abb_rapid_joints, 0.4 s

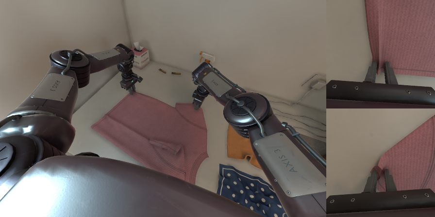R joints 81 -18 -135 17 -65 36 60, 621 -17 14, 0 0 -100, -97 22 0, 17. L joints 84 37 -113 43 -68 16 -3, 594 418 14, 0 0 -100, -98 22 0, 17. Torso joints 707. Base. Head 20 54. Camera 124 27 628, 55 20 -81, 34 -94 0
T_ROB_R: MoveAbsJ [81.0,-18.2,-134.9,17.1,-65.2,35.9,59.9], vmax, fine, tool0;
T_ROB_R: g_MoveTo 17.3;
T_ROB_L: MoveAbsJ [84.3,37.3,-112.9,42.7,-67.8,15.7,-3.1], vmax, fine, tool0;
T_ROB_L: g_MoveTo 17.5;
Set_torso [707.1];
Set_base [0.0,0.0,0.0];
Set_head [20.0,54.3];

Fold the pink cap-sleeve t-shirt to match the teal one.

T_ROB_R: MoveAbsJ [80.7,-17.9,-133.9,17.1,-65.4,34.9,59.5], vmax, fine, tool0;
T_ROB_R: g_MoveTo 13.3;
T_ROB_L: MoveAbsJ [84.0,37.2,-113.1,42.3,-67.5,16.0,-3.7], vmax, fine, tool0;
T_ROB_L: g_MoveTo 13.5;
Set_base [0.0,-0.1,0.0];
